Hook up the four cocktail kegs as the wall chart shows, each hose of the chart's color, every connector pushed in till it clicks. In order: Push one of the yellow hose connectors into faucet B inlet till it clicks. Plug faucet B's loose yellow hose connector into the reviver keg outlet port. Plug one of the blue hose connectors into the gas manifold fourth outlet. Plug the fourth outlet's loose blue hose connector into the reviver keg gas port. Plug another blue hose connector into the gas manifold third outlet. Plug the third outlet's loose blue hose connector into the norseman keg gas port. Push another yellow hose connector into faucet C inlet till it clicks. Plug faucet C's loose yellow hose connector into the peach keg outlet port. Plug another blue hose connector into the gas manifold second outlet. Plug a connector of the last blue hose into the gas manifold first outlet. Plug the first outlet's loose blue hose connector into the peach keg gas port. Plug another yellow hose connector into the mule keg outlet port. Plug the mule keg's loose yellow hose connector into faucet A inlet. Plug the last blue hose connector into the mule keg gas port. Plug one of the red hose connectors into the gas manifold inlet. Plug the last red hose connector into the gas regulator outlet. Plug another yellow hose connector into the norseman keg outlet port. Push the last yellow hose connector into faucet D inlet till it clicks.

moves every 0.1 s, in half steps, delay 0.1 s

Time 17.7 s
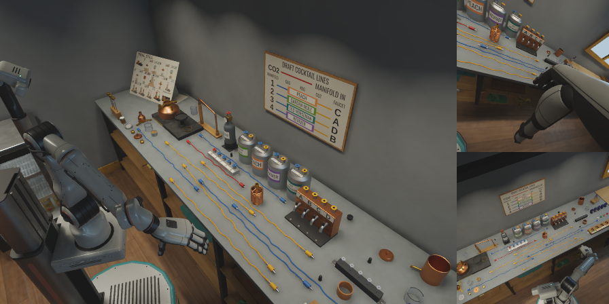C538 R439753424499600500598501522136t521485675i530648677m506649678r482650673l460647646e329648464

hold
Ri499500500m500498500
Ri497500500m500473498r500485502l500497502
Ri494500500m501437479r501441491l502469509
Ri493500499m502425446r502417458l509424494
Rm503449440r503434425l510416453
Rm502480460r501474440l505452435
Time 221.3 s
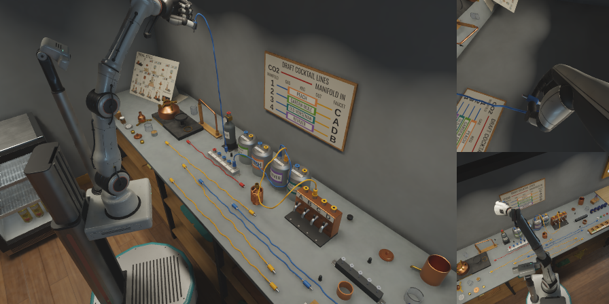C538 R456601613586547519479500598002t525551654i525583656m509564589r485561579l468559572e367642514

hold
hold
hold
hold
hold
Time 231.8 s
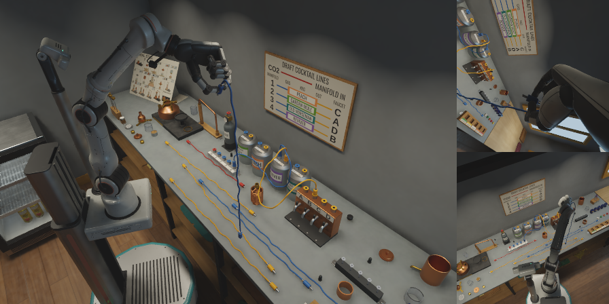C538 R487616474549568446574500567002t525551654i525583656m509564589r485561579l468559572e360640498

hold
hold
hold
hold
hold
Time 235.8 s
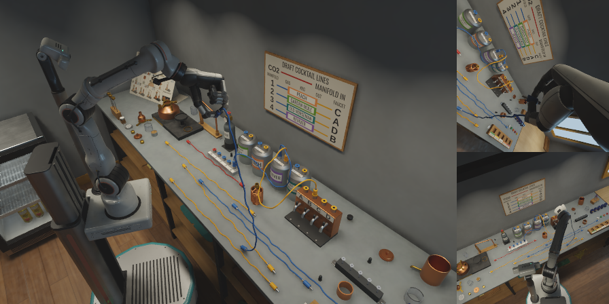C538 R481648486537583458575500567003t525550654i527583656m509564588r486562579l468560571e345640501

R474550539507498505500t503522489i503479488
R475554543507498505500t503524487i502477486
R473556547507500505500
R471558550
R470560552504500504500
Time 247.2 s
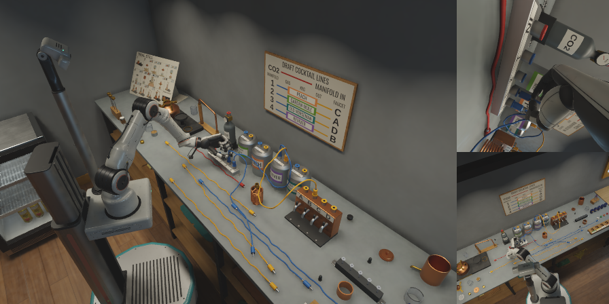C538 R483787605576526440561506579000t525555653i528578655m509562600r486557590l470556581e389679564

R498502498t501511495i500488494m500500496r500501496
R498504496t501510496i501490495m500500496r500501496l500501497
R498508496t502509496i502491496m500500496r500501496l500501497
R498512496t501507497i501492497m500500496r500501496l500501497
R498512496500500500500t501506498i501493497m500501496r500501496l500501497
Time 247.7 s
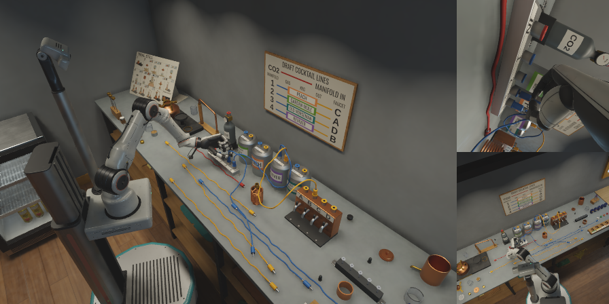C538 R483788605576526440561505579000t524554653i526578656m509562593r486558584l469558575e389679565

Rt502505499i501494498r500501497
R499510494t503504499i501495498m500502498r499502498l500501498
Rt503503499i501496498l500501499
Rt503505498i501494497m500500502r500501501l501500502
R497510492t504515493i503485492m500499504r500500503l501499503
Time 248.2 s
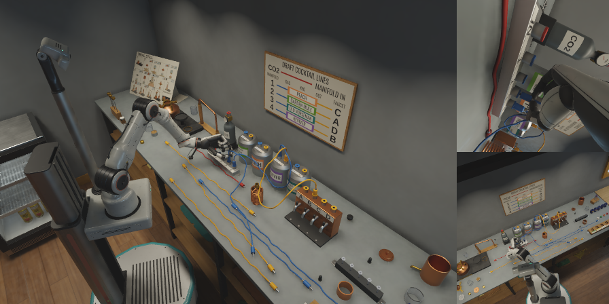C538 R483789606576526440561504579000t522553654i526579657m509564590r486560580l469559573e389680565

R495512489t506525486i506475484
R495520489t507531481i507470479m500501500r500501500l501500500
R492530487m500501498r500501498l500500498
R492534485m500501497r500501497l500501498
R490536483
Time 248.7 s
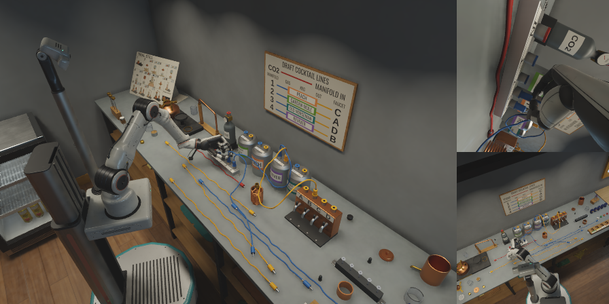C538 R483790605576526440561502579000t522556653i526579656m509564590r486561581l469559573e389680565

R490536483
R490536483
R490536485
R493534489
R497522492
R502510496
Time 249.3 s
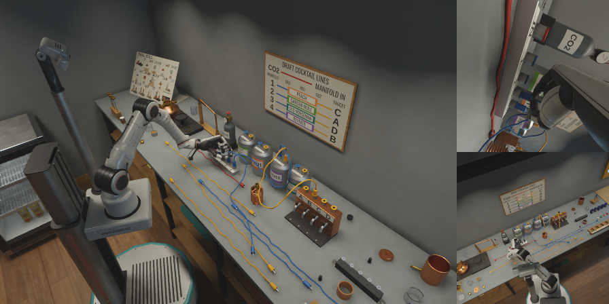C538 R483790605575527440562501579000t522557653i526579656m509564589r486561580l469559573e389680565

R502508498
hold
R498508496
hold
Rt507528482
R498504496t505518489i504480487m500500503r500499502l501499502
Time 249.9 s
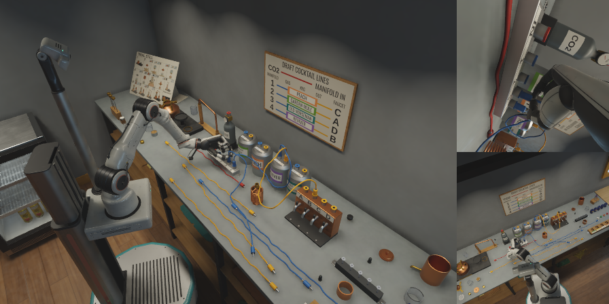C538 R483790605576526440561504579000t522556653i526579656m509564589r486561580l469559573e389680565

R498500498t503499498i501499496m500498510r500498506l501497507
R498498498t502484503i498514500m500499509r500499508l501498507
R496500498t501482504i497516501m500498511r500499505l500499504
R494498501t500485502i497515502m500500508r500500503l500500502
R491496505t500495499i499505500m500500504r500500503l500500502
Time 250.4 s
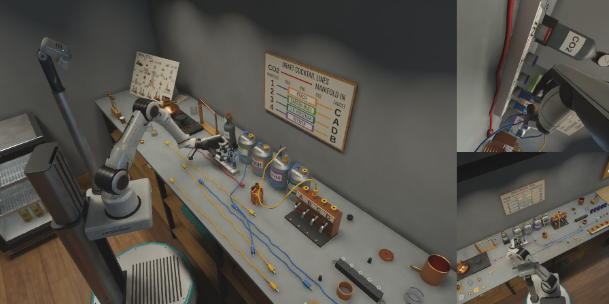C538 R482790605576526440561505579018t524538656i524595657m509561604r486559588l469557580e389680565

R481490512t500500499i500499500m500501501l501500502
R470486519i500498500r500500503l501500502
R464480522502502500500t500501500r500499502l501500502
R460476517504504502500l500499502
R458474505511512505500r500499501
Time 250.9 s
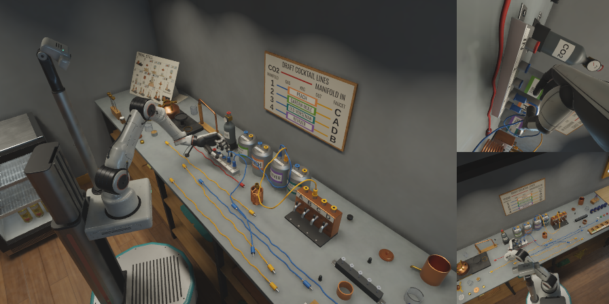C538 R475786610575527439562504578019t524538655i524595656m509562605r486558592l470556584e384678566

R455476491517518508500r500499501
R461482476521522510500l501500501
R466488466523526509500
R469492459523526511500
R471492455523526511500
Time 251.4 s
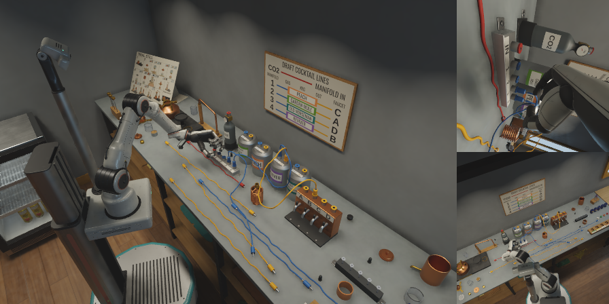C538 R464783604559545433577496564018t524539655i524595656m509562605r486557593l470556585e379670562

R466490451523526509500
R460488452523526509500
R450486451523526511500
R442482452521526512500
R434480451521526512500
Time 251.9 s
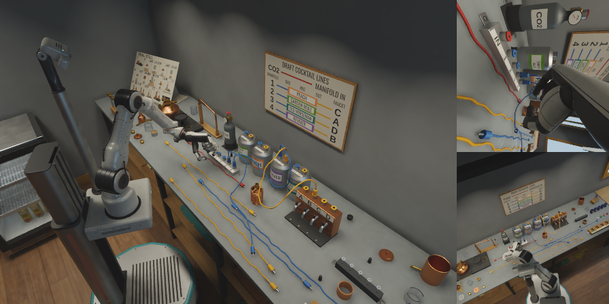C538 R450781591538565434590492543018t524539655i524595656m509562605r486557593l470556585e374659551

R432482453521526512500
R434482453524526513500
R439484455523526511500
R445488454521526512500
R448490453519526512500
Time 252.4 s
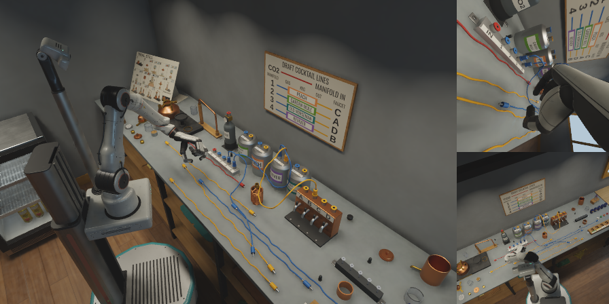C538 R432777579516581444598494520018t524539655i524595656m509562605r486557593l470556585e367649536

R455492459517522510500
R460492462515518508500
R466492470511514507500
R473492477509512507500
R484496486
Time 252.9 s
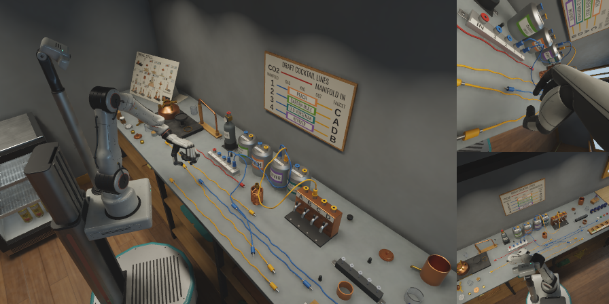C538 R421776571503589455600499505018t524539655i524595656m509562605r486557593l470556585e363644524

hold
hold
hold
hold
hold
hold
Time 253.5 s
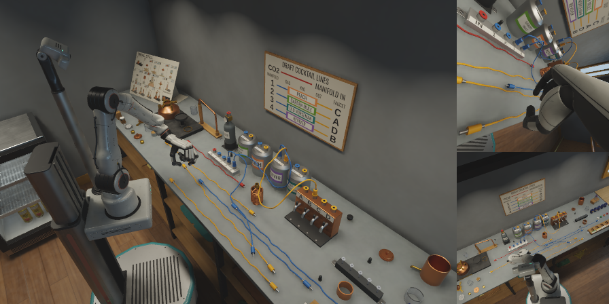C538 R421776571501589454600500504018t524539655i524595656m509562605r486557593l470556585e363644524

R502500498
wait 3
B501498500
B503494500
B506487500
R502498498 B509480500
B512473500
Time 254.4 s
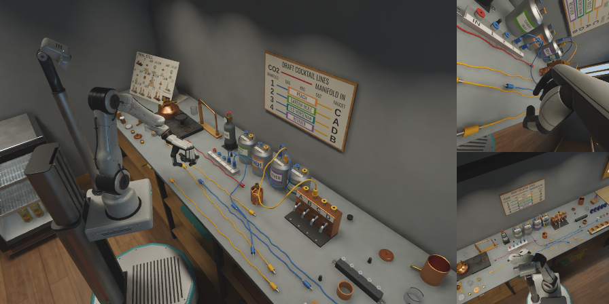C538 R423776568501589454600500504018t524539655i524595656m509562605r486557593l470556585e367644519

B515466500
B519460500
B521456500
B523452500
B524447500
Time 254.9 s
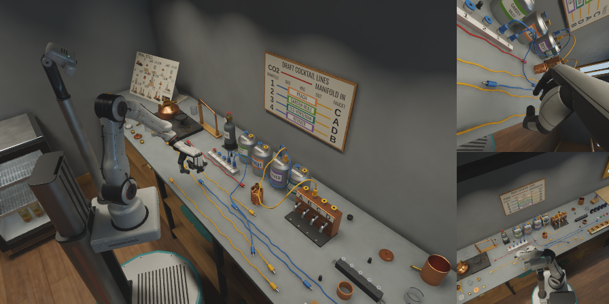C538 R438776550501589454600500504018t524539655i524595656m509562605r486557593l470556585e382644500

B527442501
B528440501
B529438500
B530436500
B530435500
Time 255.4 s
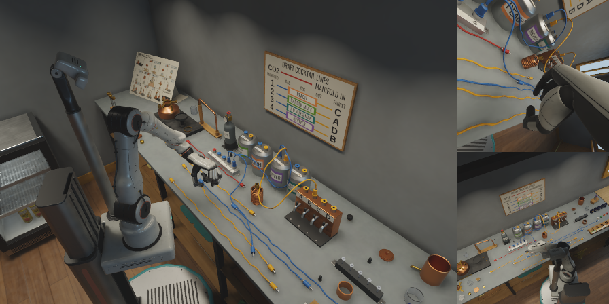C538 R459776522501589454600500504018t524539655i524595656m509562605r486557593l470556585e404644472

B530435500
B530435500
B529438500
B527441500
B527443500
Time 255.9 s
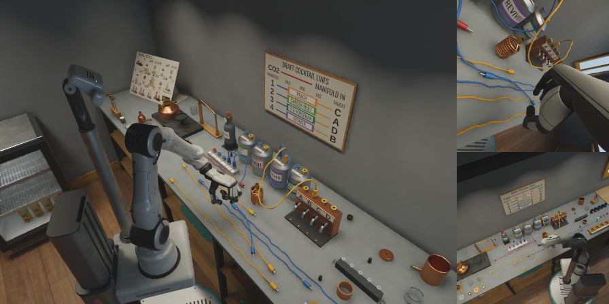C538 R483776492501589455600500504018t524539655i524595656m509562605r486557593l470556585e428644442

B525447500
B522452500
B520456501
B518461501
B515467500
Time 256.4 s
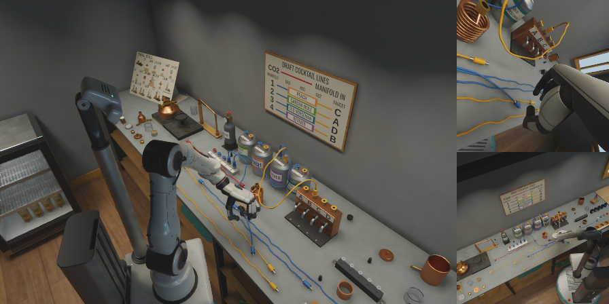C538 R501776468501589455600501504018t524539655i524595656m509562605r486557593l470556585e445644419

B513473500
B509480500
B506487500
B503494500
hold
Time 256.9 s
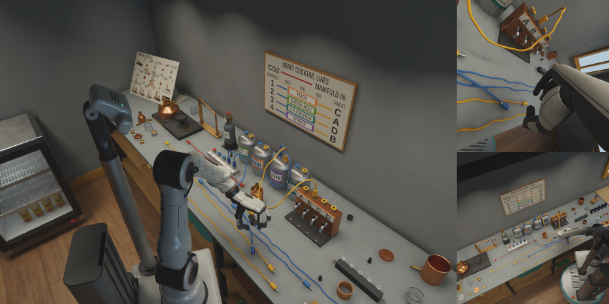C538 R509776458501589455600501504018t524539655i524595656m509562605r486557593l470556585e452644411

hold
hold
hold
R499516492
R499534488
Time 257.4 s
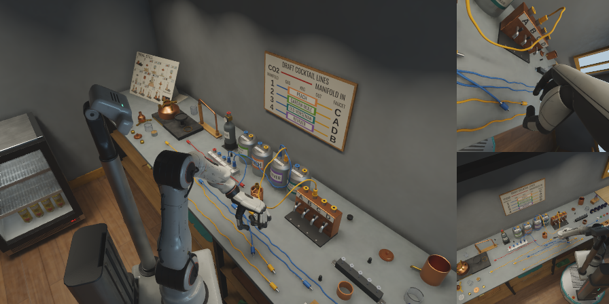C538 R509776458502589455600500504018t524539655i524595656m509562605r486557593l470556585e452644412

R498550486
R498556486
R497554488
R499550492
R500540498
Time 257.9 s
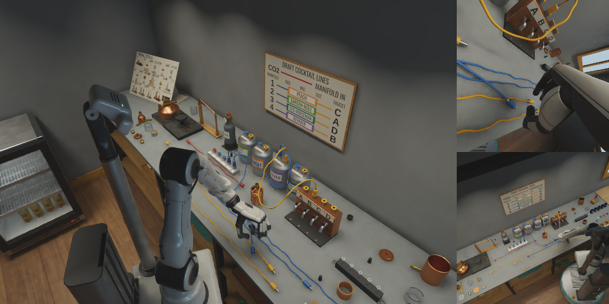C538 R509790455501589454600501504018t524539655i524595656m509562605r486557593l470556585e456648421

R500532498
R500516498
R500504498
hold
hold
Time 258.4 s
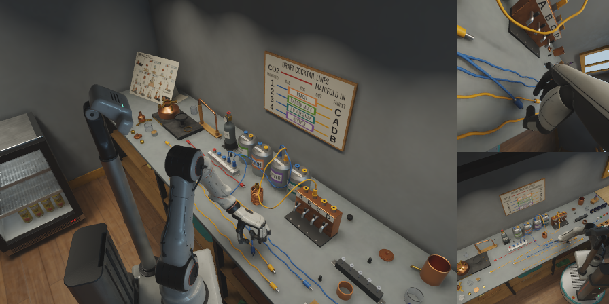C538 R509796455501589454600500504018t524539655i524595656m509562605r486557593l470556585e457650424

R498512496488508499500t500501500i500499500
R497528494474518501500t500508497i501492497m500500498r500500499l500500498
R498540496468520502500t500502500i500498500m499500500r500500501l500499500
R497540494470518501500t501504499i501495499r499500500l500500499
R497540492478512500500t502514495i503486494m500500497r500501497l500501497
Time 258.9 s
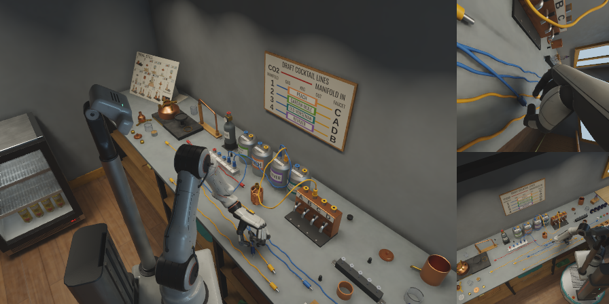C538 R508803453494578437600500490012t524543654i525590656m509562605r486557594l470555584e462661441

R495538494490506501500t500498500i500500501m500500501r500500501l500500501
R488524497498502500500t499495503r500500501
R480512498i498508504
R478504498t500498501
R482504498l501500500
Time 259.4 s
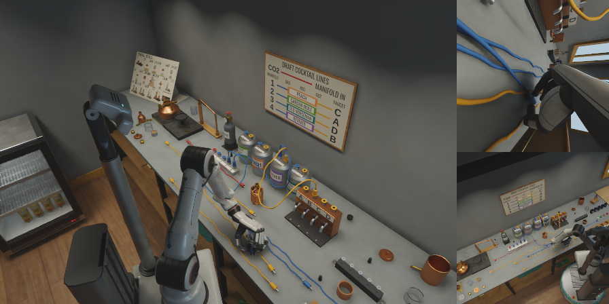C538 R504809452492574434599499488012t524543655i525591657m509562605r486557594l469555585e462667447

R494508499
R502512500
R504510500
hold
hold
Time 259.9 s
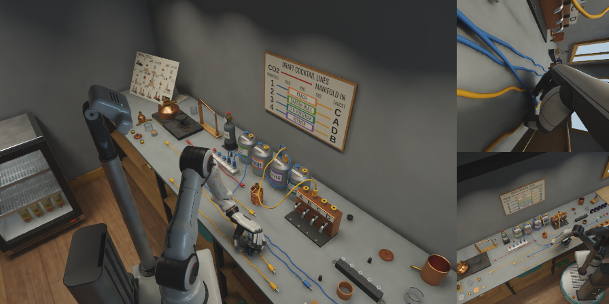C538 R503810452492575434599499487013t523542654i525590656m509562605r486557594l470555585e462667448

R502506500t501503501i500498501
R502504502t501505501i500496501
R502500502
R502500502t501504500i501495500
R500500502i501494500
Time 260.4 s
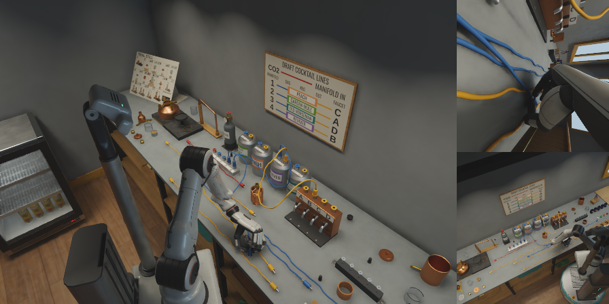C538 R504809453492575434599499487006t524547655i525588657m509562605r486557594l470555585e462667448

Rt501502500
Rt500502500i500497499
Rt501503498i501494497m500500499l500500499
Rt502513493i503485492m500500496r500500496l500501497
Rt503521489i505477487m500500495l501500496
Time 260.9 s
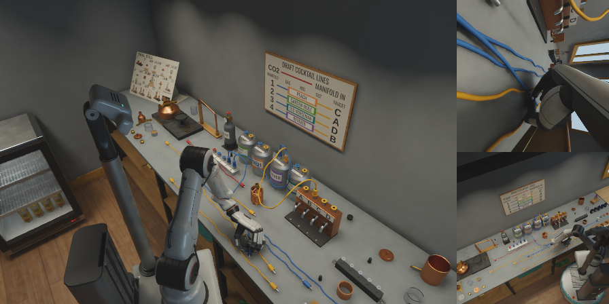C538 R504809453492575434599499488002t525550654i526584656m509562603r486557592l470556583e462667448

Rt503523488i505476486m500500495r500500496l501501496
R500486498t503521489i505478487m500500496r500500496l501501496
R500464502t503522489i505477487m500500496r500500496l501501496
R503446506t502518491i504481489m500500496r500501496
R503440510502498502500t501514493i503485492m500500496r500501496l500501497
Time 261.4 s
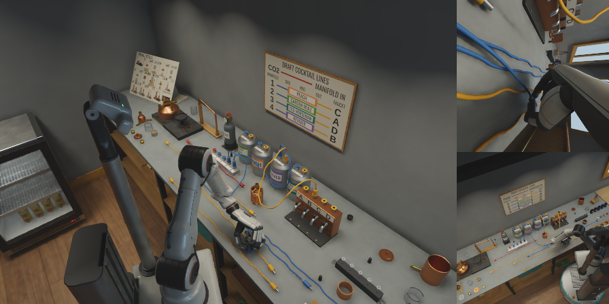C538 R504803454492575434599500488002t526550654i525584657m509562596r486557585l470557577e460663444

R504434514504498502500t500515493i503484492m500500496r500501496l500501497
R506428519508496503500t501517491i504482490m500500496r499501496l500501497
R509420525515494504500t501520490i504479489m500501496l500501497
R509412529519490506500t502522488i504477486r499502498
R510408533521490508500t503523488i501476485m500502498l500501499
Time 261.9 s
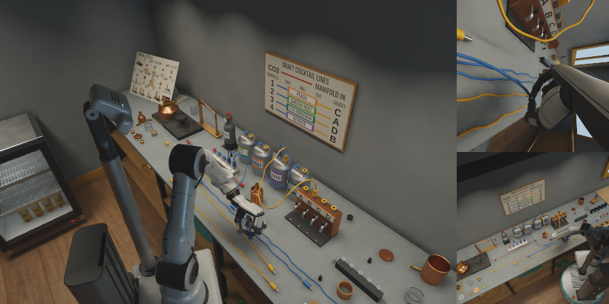C538 R506783461493581442600504493001t524550653i530583657m509563589r486559580l469559573e456651428

R512402537523488509500t504522489r500502499
R516400538525488509500m500501500r500502499
R519402540527488509500
R523408542529488509500
R529412543531486511500
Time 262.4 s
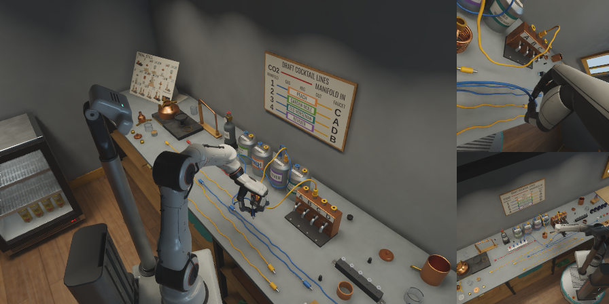C538 R510757474490592463599513507003t525549655i526583657m509564589r486561579l469559572e451642405

R535424542531486511500
R543432543533484510500
R545444541533484510500
R549450541534486512500
R551458541536486512500
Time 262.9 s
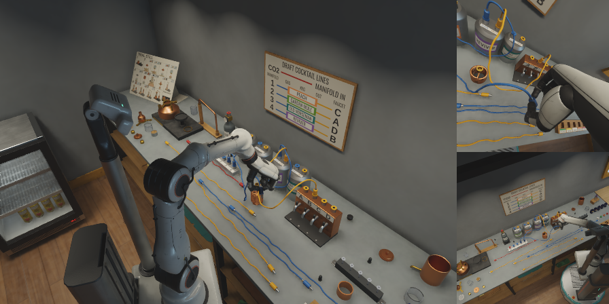C538 R521741488483598489595519526003t525549655i526583657m509564589r486561579l469559572e450640396

R555464540535486510500
R555468538535486510500
R555470538535486510500
R557472538535486510500
R557474538535486510500
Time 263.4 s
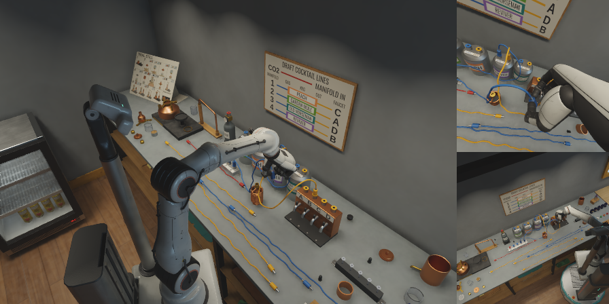C538 R535732501472595516587518545003t525549655i526583657m509564589r486561579l469559572e456641399

R559474538536486512500t504524487
R557474538536486512500
R552488536531490509500
R544510533523494505500
R542532534517494506500
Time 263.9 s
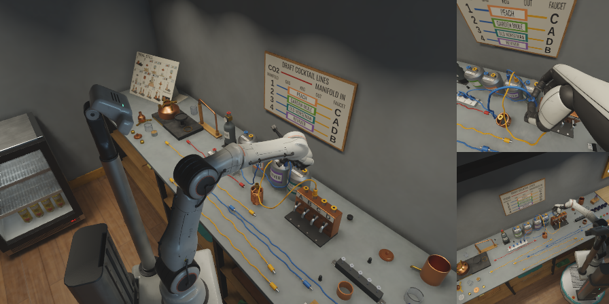C538 R549727513461585535580511560003t526549655i526583657m509564589r486561579l469559572e470646406

R551546541517490508500
R560556548521486512500
R566560551524486513500
R566560553525490511500
R566560551525496507500
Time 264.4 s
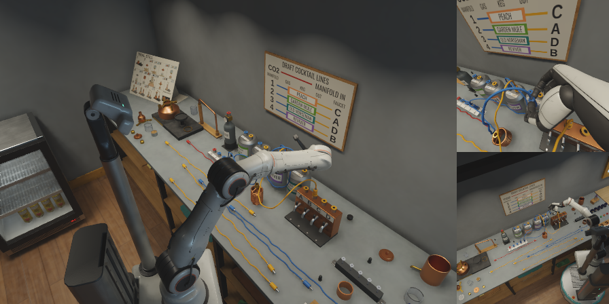C538 R565740526449574544571507571003t526549655i526583657m509564589r486561579l469559572e494663418

R562556549523500505500
R555546544517502504500
R544536535
R535526528506504501500
R522518518
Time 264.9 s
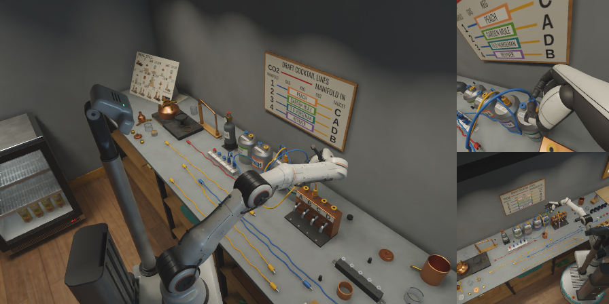C538 R580750538447567551570501572003t526549655i526583657m509564589r486561579l469559572e508682426

R509510507
R498504500
Rt503523488i504478487
Rt502518490i503482489m500500499r500501499l500501499
Rt502514493i502486492m500501497r499502497l500501498
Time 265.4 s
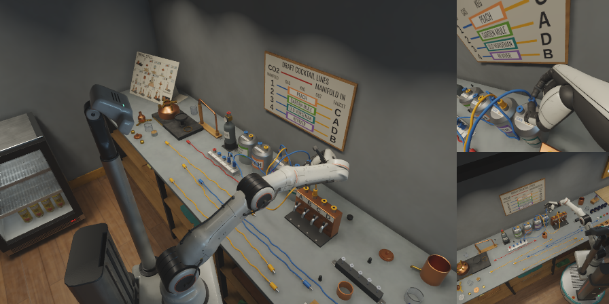C538 R581752539447567552570500571003t526549655i525583657m509564589r486561579l469560572e509684427

R498498498t501511494i502489494m500501498r499501498
Rt501511495l501500500
R496498498m500499502r500499501l501499501
hold
R498496498
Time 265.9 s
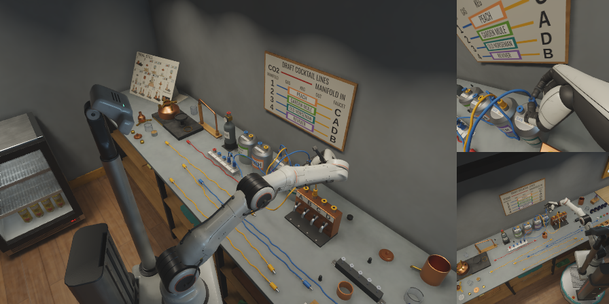C538 R581752540447567553571500571003t526549655i525583657m509564588r485561578l468560571e509684427

hold
hold
R478500517502500502500
R458502535506500501500
R450504540506500501500t501512494i502488494r500500501l501500501
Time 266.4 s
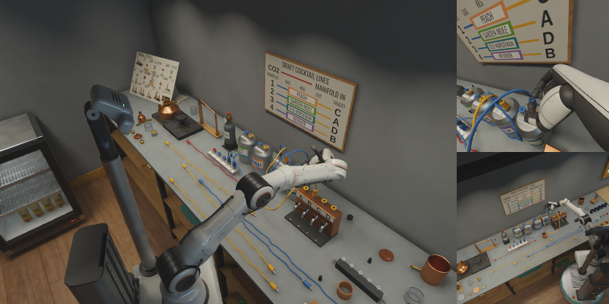C538 R577752544447565554570499571003t526549655i525583657m509564588r485561578l468560571e507683428

R457506533504500502500
R470510523504500502500i502489494
R479512514t502511495i502490495
R491508505
hold
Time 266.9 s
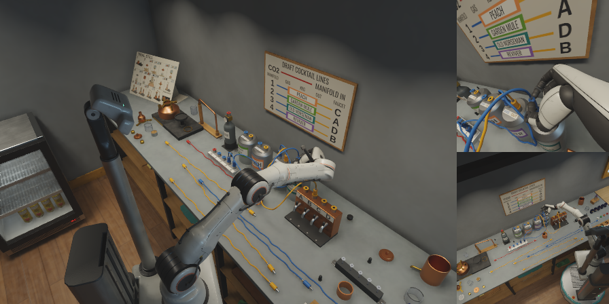C538 R570755550446563556570498571003t526549655i526583657m509564588r486561580l469560572e505682431

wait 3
R498496498
hold
hold
R498496496
hold
hold
R500502498
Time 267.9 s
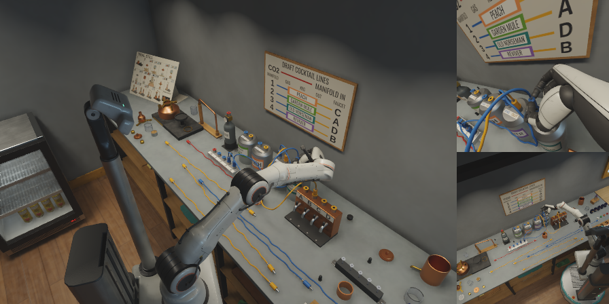C538 R569755550446563556571498571003t526549655i526583657m509564588r486561580l469560572e505682431

R500506498498500498500
R498508498
R498504498
R498508498t500512494i502489494
R498510498t501515493i503486493
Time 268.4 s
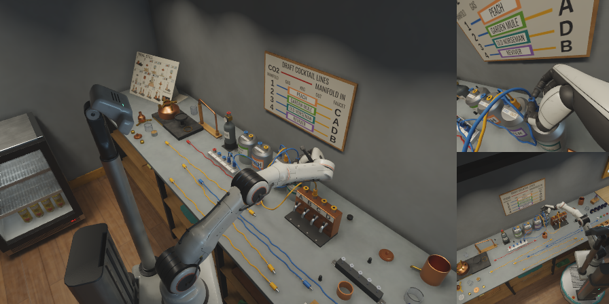C538 R570756550446564555570498571003t527549654i526583656m509564588r486561580l469560572e505683431

Rt501517492i503484492
Rt501520490i503482490
Rt501522489i504480489
Rt501524487i505478487
hold
